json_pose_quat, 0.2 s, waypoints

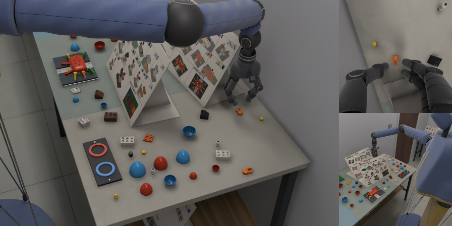R 845 -625 874, 0 0 -100, -77 63 0, 32, tips 0 -28 177, 15 26 178, -15 26 178. Base. Camera -354 -1361 1999, 55 51 -66, 68 -73 1
{"arm": {"position": [0.845, -0.625, 0.874], "rotation": [0.001, -0.429, 0.903, 0.001], "gripper": 0.032, "thumb": [0.000, -0.028, 0.177], "index": [0.015, 0.026, 0.178], "middle": [-0.015, 0.026, 0.178]}, "base": [0.000, 0.000, 0.000]}

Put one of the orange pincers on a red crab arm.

{"arm": {"position": [0.845, -0.625, 0.885], "rotation": [-0.001, -0.429, 0.903, 0.002]}}
